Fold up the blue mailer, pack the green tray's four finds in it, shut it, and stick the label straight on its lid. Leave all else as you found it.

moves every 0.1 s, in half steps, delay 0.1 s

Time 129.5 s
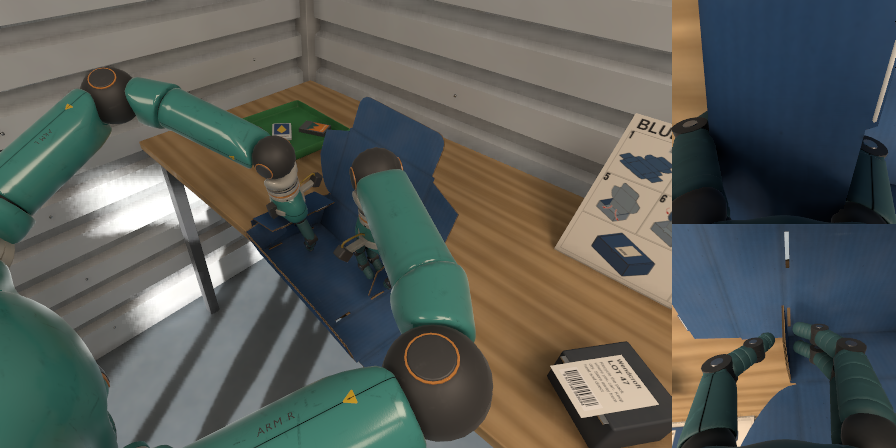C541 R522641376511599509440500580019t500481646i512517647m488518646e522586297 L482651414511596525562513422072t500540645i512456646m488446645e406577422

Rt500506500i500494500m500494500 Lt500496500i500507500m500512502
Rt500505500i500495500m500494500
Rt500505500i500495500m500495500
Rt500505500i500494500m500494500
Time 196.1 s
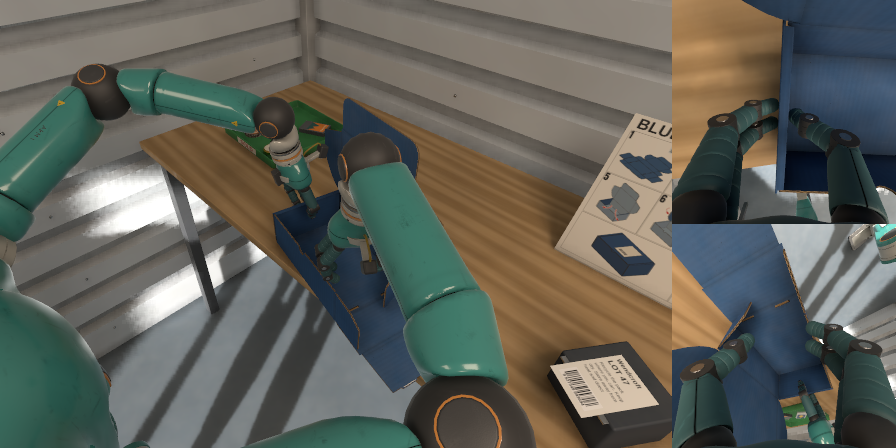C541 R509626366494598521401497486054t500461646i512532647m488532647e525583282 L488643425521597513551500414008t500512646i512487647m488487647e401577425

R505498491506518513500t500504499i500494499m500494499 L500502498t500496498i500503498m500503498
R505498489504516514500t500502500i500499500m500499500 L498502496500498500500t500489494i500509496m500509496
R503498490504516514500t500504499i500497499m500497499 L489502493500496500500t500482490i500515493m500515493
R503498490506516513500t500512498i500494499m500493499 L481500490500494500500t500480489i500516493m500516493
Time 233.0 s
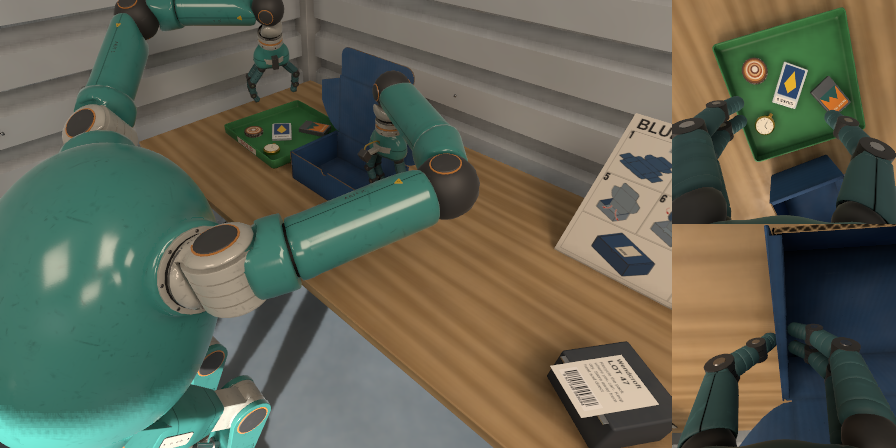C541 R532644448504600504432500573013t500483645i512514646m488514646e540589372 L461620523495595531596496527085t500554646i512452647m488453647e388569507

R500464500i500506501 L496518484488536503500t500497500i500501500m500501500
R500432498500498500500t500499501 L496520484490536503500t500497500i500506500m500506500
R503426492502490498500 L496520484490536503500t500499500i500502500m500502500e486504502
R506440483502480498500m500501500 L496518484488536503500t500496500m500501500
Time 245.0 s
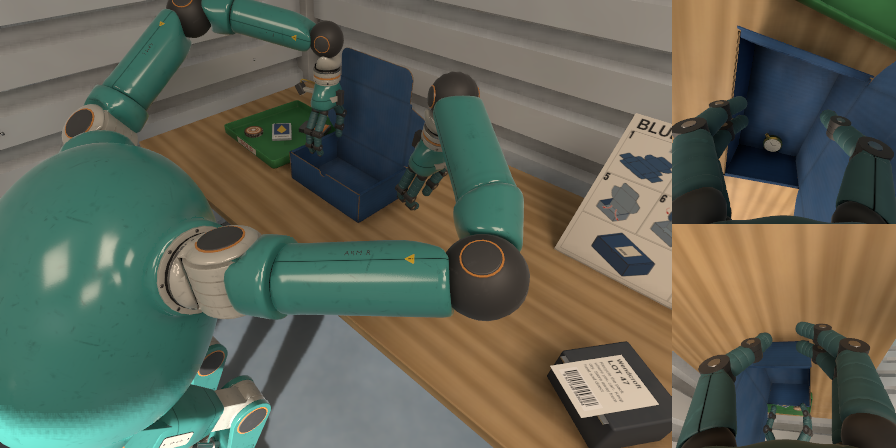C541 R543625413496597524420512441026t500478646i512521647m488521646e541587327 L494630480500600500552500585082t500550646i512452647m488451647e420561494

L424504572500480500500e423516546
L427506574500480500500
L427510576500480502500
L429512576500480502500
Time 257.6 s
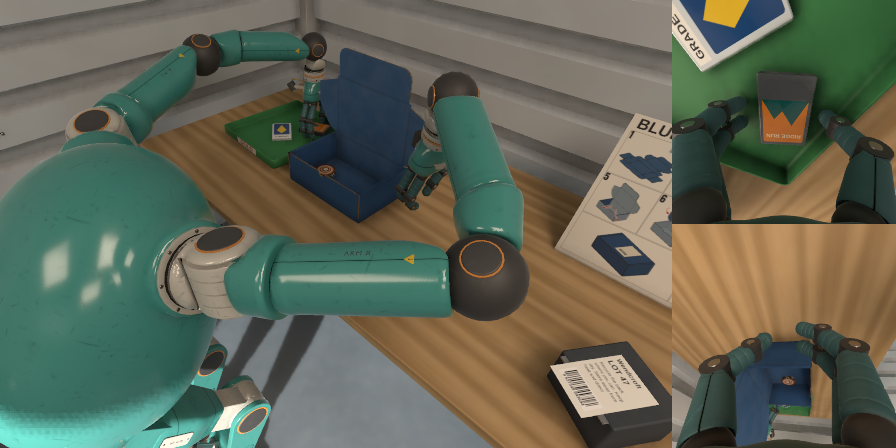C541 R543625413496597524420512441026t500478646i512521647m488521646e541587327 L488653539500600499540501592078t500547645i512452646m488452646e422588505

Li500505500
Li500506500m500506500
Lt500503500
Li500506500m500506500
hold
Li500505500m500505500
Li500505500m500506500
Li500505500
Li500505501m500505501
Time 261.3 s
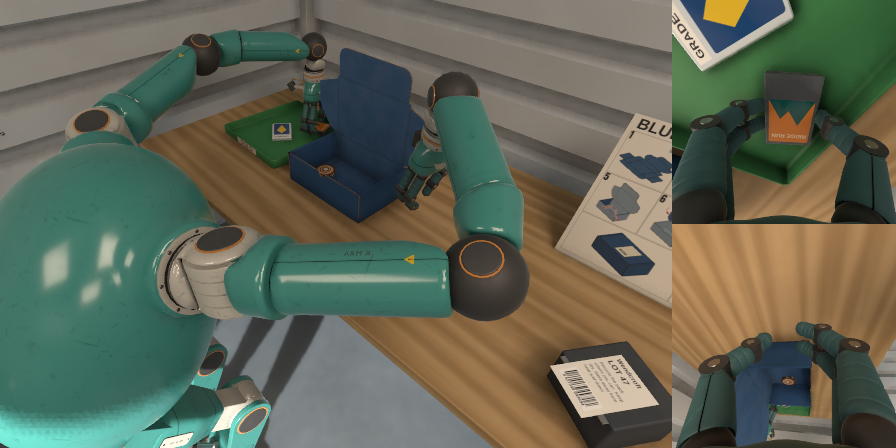C541 R543625413496597524420512441026t500478646i512521647m488521646e541587327 L488653539500600500539500592051t500541645i512473646m488473646e422588505

L496420499
L486404482500502498500
L471418463500506500500e454444502
L455442445500510500500e428444507
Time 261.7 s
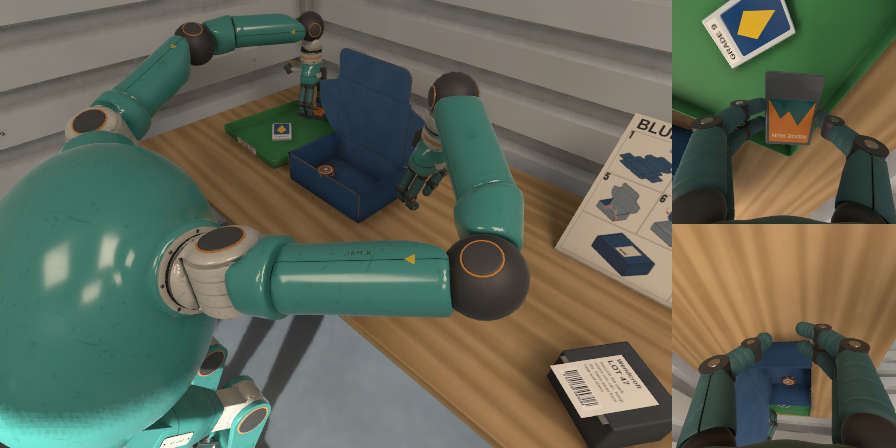C541 R543625413496597524420512441026t500478646i512521647m488521646e541587327 L485636536500600500541500591051t500542645i512474646m488474646e416578505

L443464431500512500500
L436476423500512500500
L442478421498512500500
L459482414498514502500
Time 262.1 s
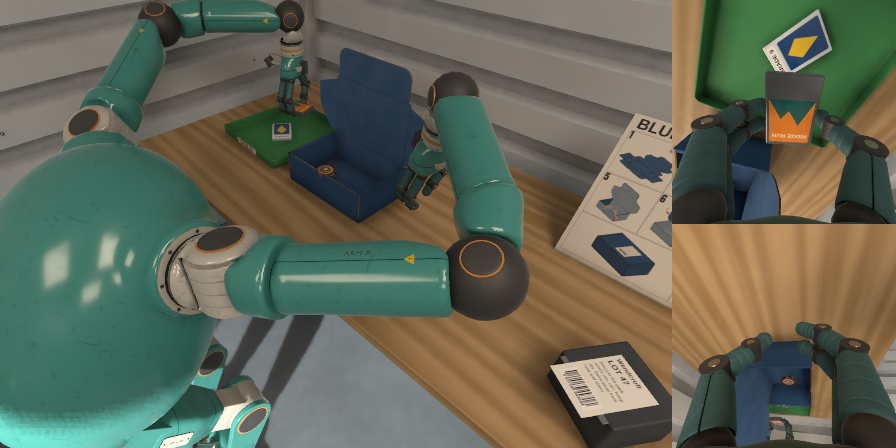C541 R543625413496597524420512441026t500478646i512521647m488521646e541587327 L472629520501600501549499587051t500542645i512474646m488474646e397571507

L480486410498514502500
L515490411498514500500
L544496416498514500500e544480484
L558500418500514502500
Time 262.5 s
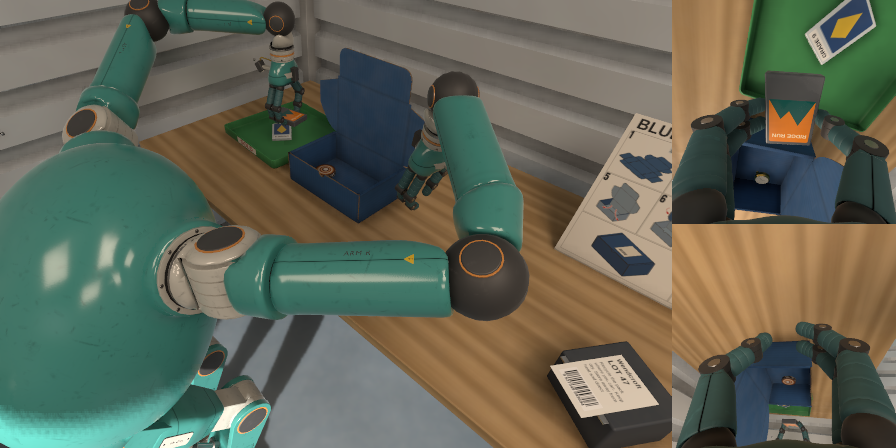C541 R543625413496597524420512441026t500478646i512521647m488521646e541587327 L474627500500600500559500581051t500542645i512474646m488474646e398567505

L562500418500512500500
L567498423498512500500
L572498428498514500500
L574498430500514500500e580496462
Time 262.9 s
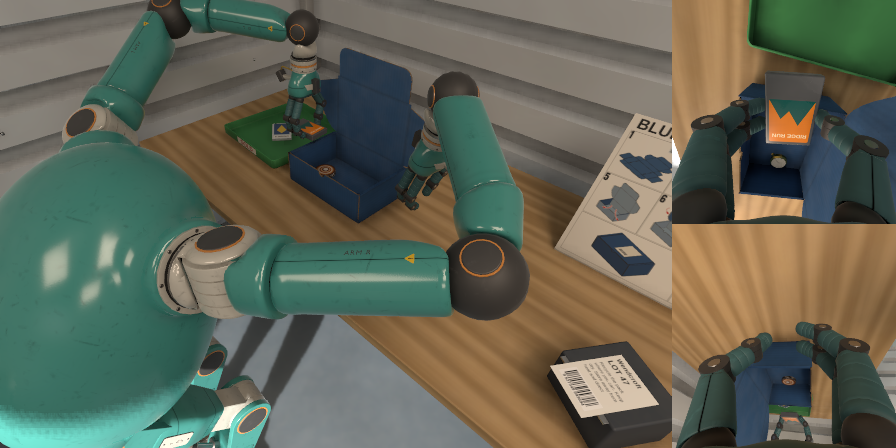C541 R543625413496597524420512441026t500478646i512521647m488521646e541587327 L489627483499600500566500575051t500542645i512474646m488474646e415565499

L576500432500512498500e577496456
L576502434500512498500e577500452
L573512438500512498500
L555542455500508500500
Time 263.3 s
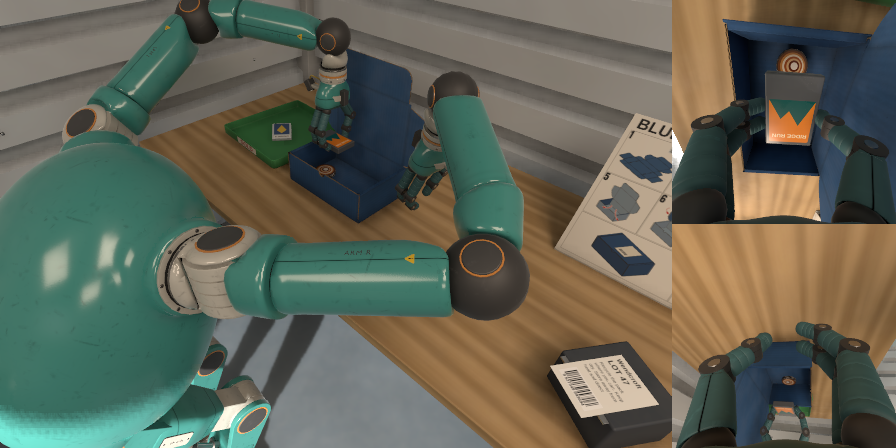C541 R543625413496597524420512441026t500478646i512521647m488521646e541587327 L503627470500600500572500569051t500542645i512474646m488474646e428565491

L533576474500506500500
L515594490
L504596498
L498576500
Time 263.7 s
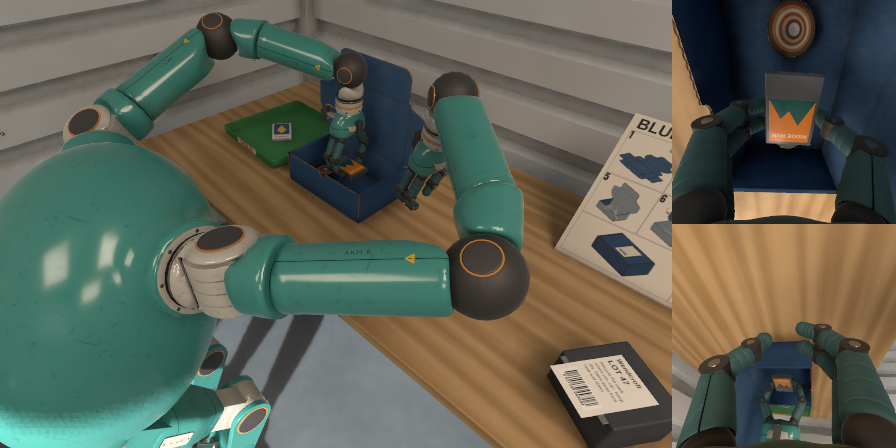C541 R543625413496597524420512441026t500478646i512521647m488521646e541587327 L509647465499600500575501566051t500542645i512474646m488474646e439575488

L498548500t500489499i500509499m500506499
L500522500t500496500i500503500m500502500
Lt500501500i500499500m500499500
Lt500502500i500498499m500498500
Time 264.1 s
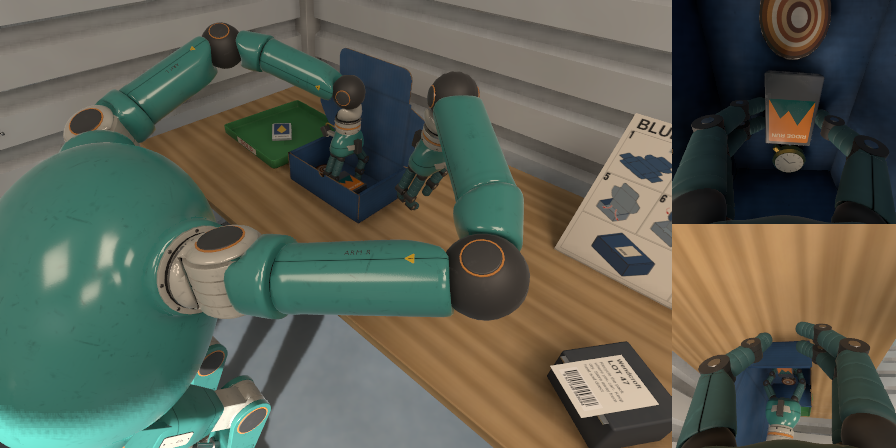C541 R543625413496597524420512441026t500478646i512521647m488521646e541587327 L509653465500600500575500566053t500543646i512473647m488473646e440578489

L500500500t500503500i500497500m500497500
Lt500504500i500496500m500496500
Lt500506500i500487500m500488500
Lt500503500m500488500
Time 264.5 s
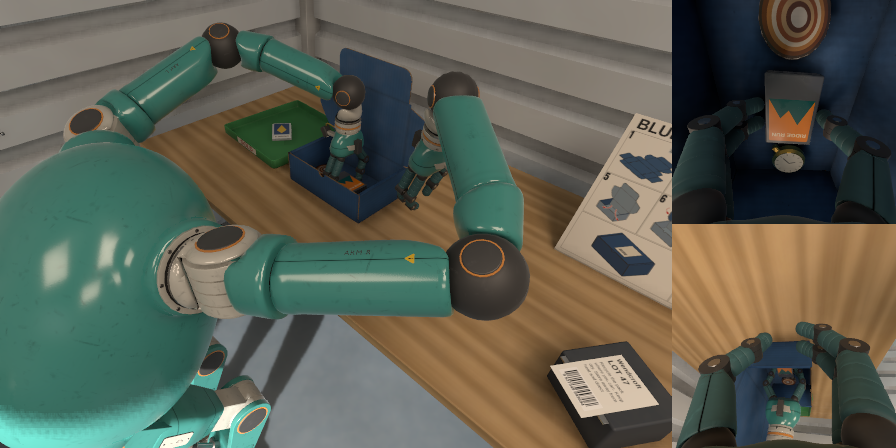C541 R543625413496597524420512441026t500478646i512521647m488521646e541587327 L509653465500600500575500566062t500547646i512468647m488468646e440578489

Lt500499500i500490500
Lt500495500
Lt500495500
hold
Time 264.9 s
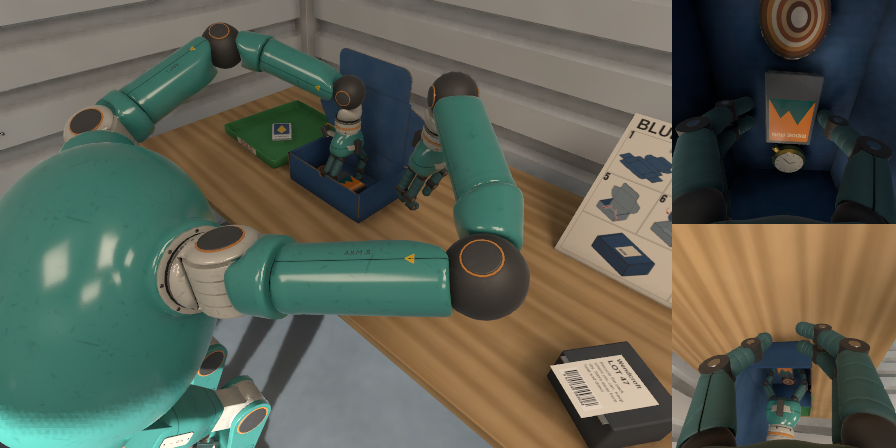C541 R543625413496597524420512441026t500478646i512521647m488521646e541587327 L509653465500600500575500566069t500544646i512458647m488459646e440578489

hold
hold
L500456500
L498414500e487456490
L494398503
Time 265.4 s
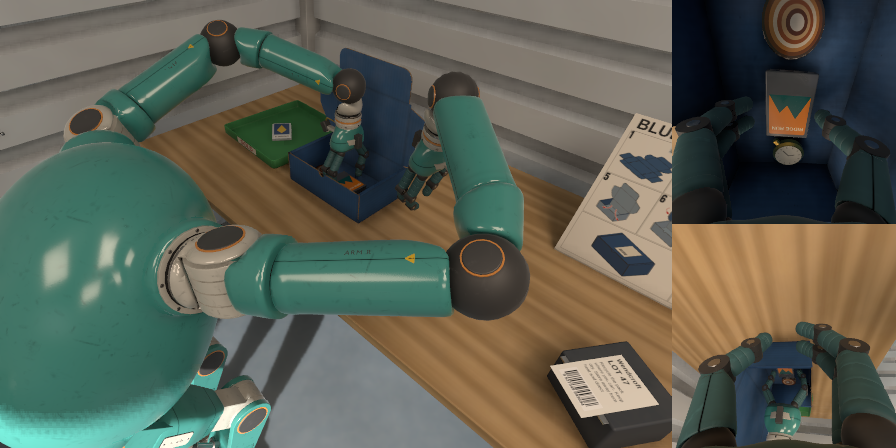C541 R543625413496597524420512441026t500478646i512521647m488521646e541587327 L509644465500600500575500566068t500544646i512458647m488458646e438573488

L485408512500504500500t500504500i500495500m500495501
L462436535500510500500t500508500i500491500m500491501
L436468554500516500500m500492500
L425490564500520500500
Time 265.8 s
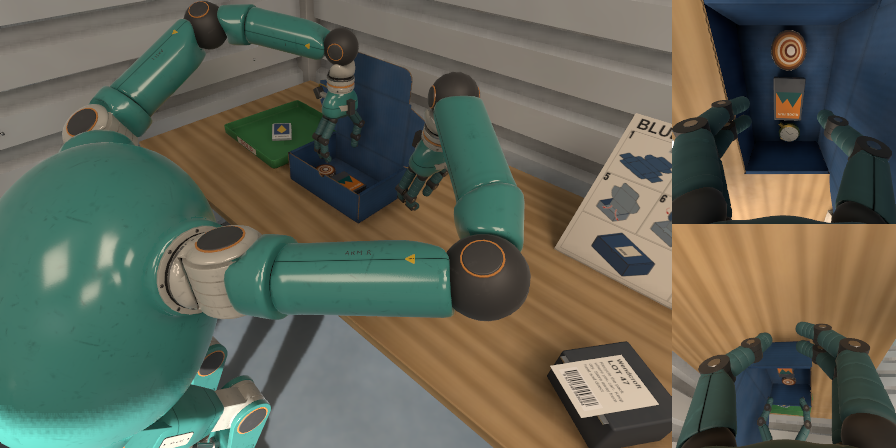C541 R543625413496597524420512441026t500478646i512521647m488521646e541587327 L501630472501600500579500561081t500550646i512451647m488452647e428567493

L424498566500520502500
L424502568500520502500e420502540
L426502568500520500500e420502534
L430500571500520500500
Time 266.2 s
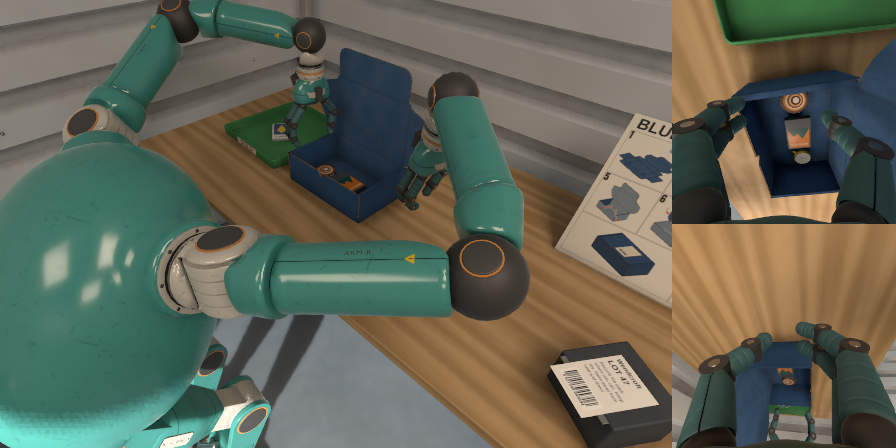C541 R543625413496597524420512441026t500478646i512521647m488521646e541587327 L485630487501600500588499548084t500551646i512450647m488450646e410567502

L435500577500520502500
L438502580500520502500
L440502580500520502500
L442502582500520500500
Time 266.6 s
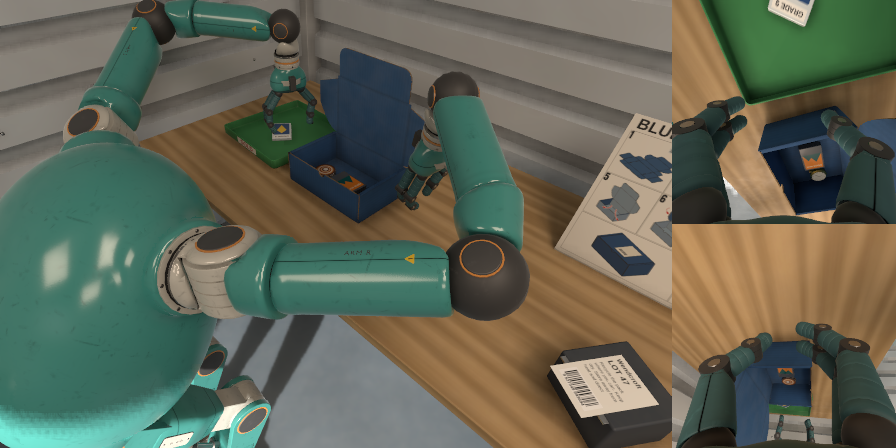C541 R543625413496597524420512441026t500478646i512521647m488521646e541587327 L471630504500600500594500534084t500551646i512450647m488450646e395572508

L448504583500520500500e451514510
L463514589500522500500e473514507
L482522593500522502500e495518507
L496528595500520502500e515520506
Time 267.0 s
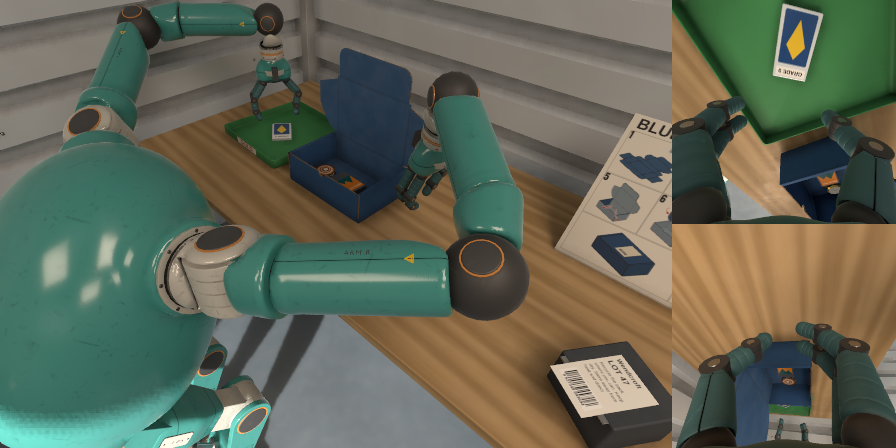C541 R543625413496597524420512441026t500478646i512521647m488521646e541587327 L463632524500600500598500519084t500551646i512450647m488450646e388575510

L501528591500518500500
L501518556502512500500
L502506518
hold
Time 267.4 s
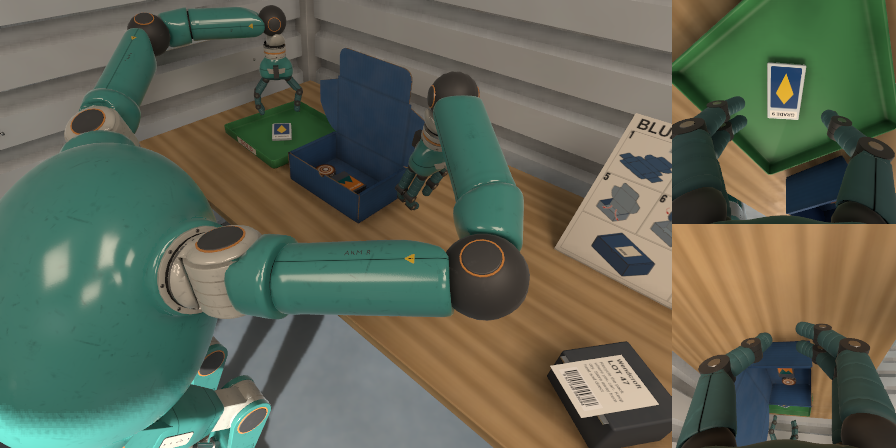C541 R543625413496597524420512441026t500478646i512521647m488521646e541587327 L463636537500600500600500510084t500551646i512450647m488450646e392578510

hold
hold
hold
L500542498t500501500m500499500
L501582496500502500500
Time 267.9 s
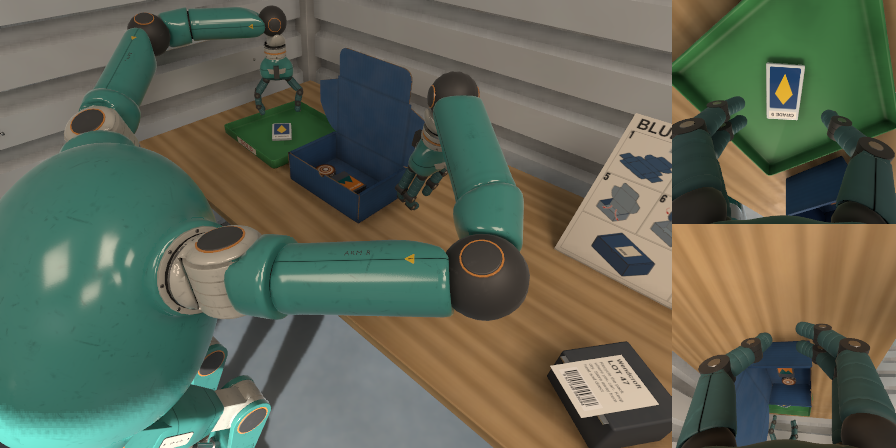C541 R543625413496597524420512441026t500478646i512521647m488521646e541587327 L463637536500600500600500510085t500551646i512450647m488450646e392579511

L502586498
L502564500
L500534500
L500510498
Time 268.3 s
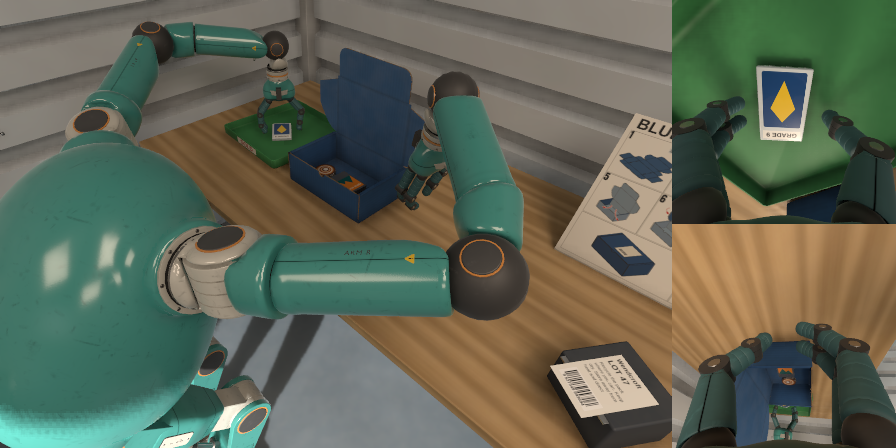C541 R543625413496597524420512441026t500478646i512521647m488521646e541587327 L463653536500600500600500509086t500552646i512449646m488449646e392584512

hold
Lt500495500i500505500m500505500
Lm500506500
Li500506500
Lt500496500i500506500m500506500
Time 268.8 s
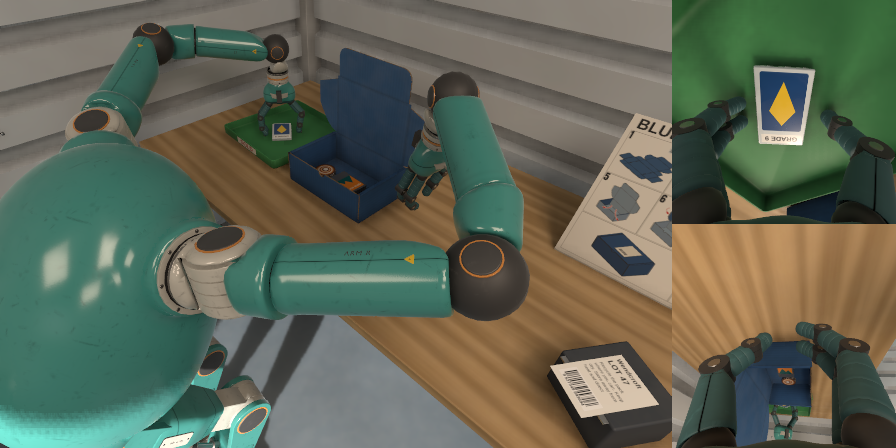C541 R543625413496597524420512441026t500478646i512521647m488521646e541587327 L463653536500600500600500509080t500549645i512452646m488452646e392584512

Li500506500m500506500
Li500506501m500506501
Lt500497500i500506501m500506501
Lt500496500
L500506502i500505500m500505500
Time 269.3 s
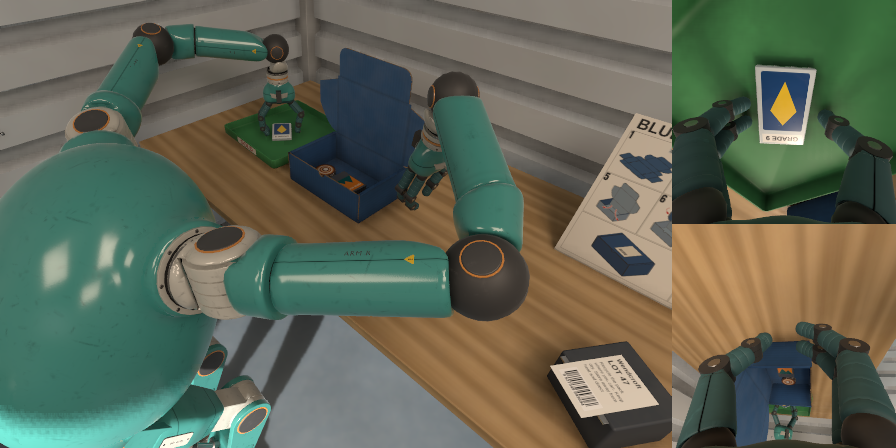C541 R543625413496597524420512441026t500478646i512521647m488521646e541587327 L463653536499600500600501509072t500546645i512457647m488456647e392584512

Lt500497500i500505500m500505500
Lt500495500i500505500m500505500
Li500505500m500505500
Lt500495500i500505500m500505500
L500506500t500495500i500505500m500505500
Lt500495500i500505500m500505500
Lt500495500i500505500m500505500
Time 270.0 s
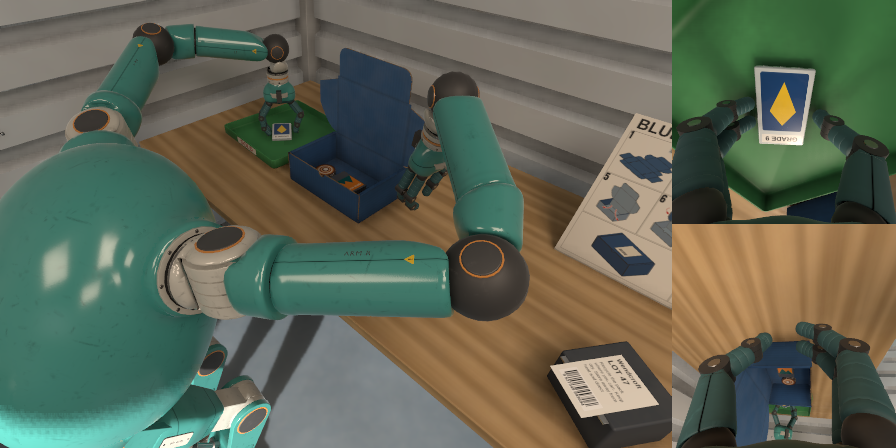C541 R543625413496597524420512441026t500478646i512521647m488521646e541587327 L463653536500600500600500509062t500540645i512461646m488461646e392584512

Lt500495500i500505500m500505500
Lt500495500i500505500m500505500
Lt500495500i500505500m500505500
Lt500501500i500501500m500501500
Lt500495499i500503500m500503500
Lt500490498i500507499m500507499
Lt500485497i500510499m500510499
Lt500487498
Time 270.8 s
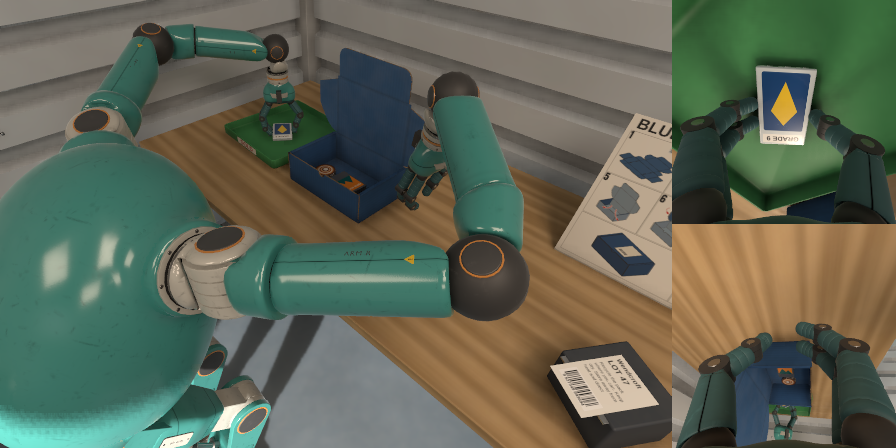C541 R543625413496597524420512441026t500478646i512521647m488521646e541587327 L463653536500600500600500509053t500535645i512464646m488464646e392584512

Lt500487498i500512499m500512499
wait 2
L500464500
L499420496e493468491
L499402480500496498500e488458487
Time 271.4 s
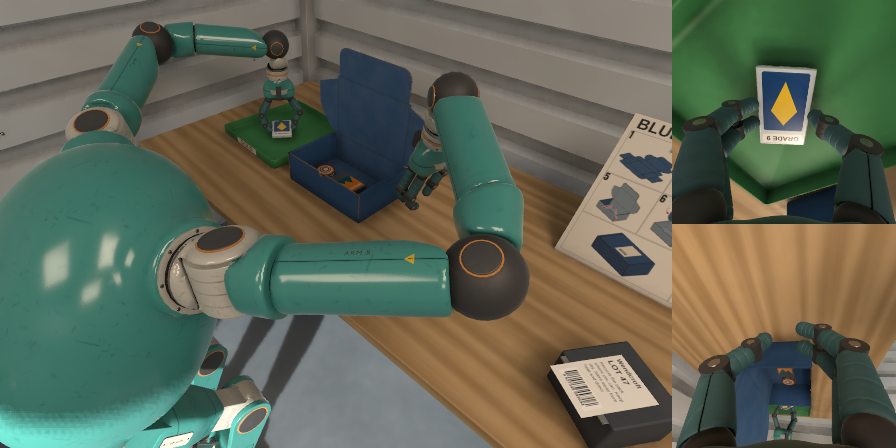C541 R543625413496597524420512441026t500478646i512521647m488521646e541587327 L463645535500600500600500509053t500535645i512465647m488465647e392581512

L497410458500490500500
L497432432500484500500
L501452415500480500500
L514470407500480500500
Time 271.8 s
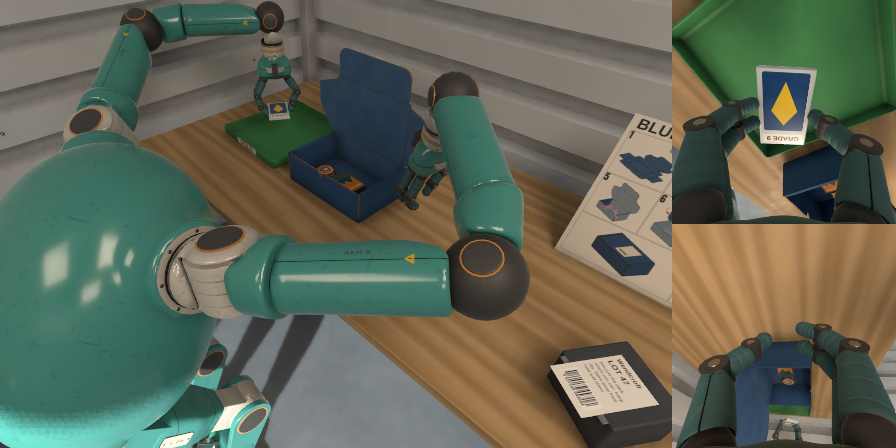C541 R543625413496597524420512441026t500478646i512521647m488521646e541587327 L463630522500600501598500520053t500535645i512465647m488465647e388574509

L533480407498478500500
L549490411498478500500e547476486
L558498418500478500500
L560500418500478500500
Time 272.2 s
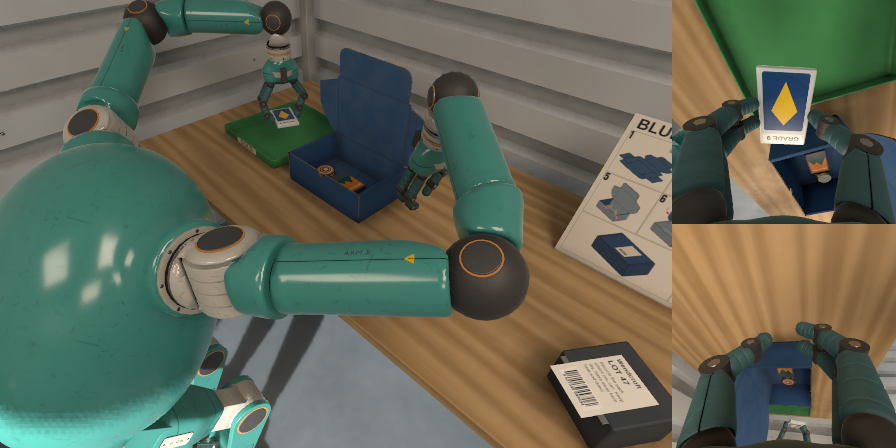C541 R543625413496597524420512441026t500478646i512521647m488521646e541587327 L472627502500600501593500536053t500535645i512465647m488465647e397570506

L562500420498480500500
L567500421498480500500
L569500425500478500500e576482466
L574498428500478500500e578484460
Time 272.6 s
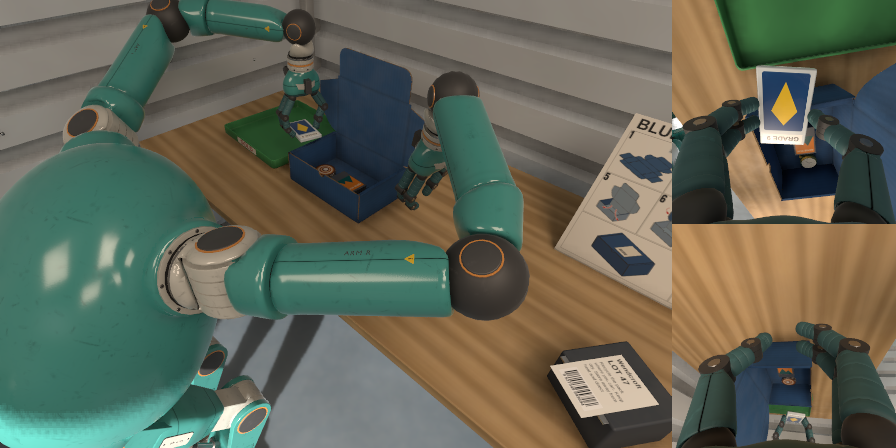C541 R543625413496597524420512441026t500478646i512521647m488521646e541587327 L487627485500600500587500550053t500535645i512465647m488465647e413567501

L576496432500480498500e579490456
L578498434500480498500e579496452
L577504436500480500500
L564532446500482500500
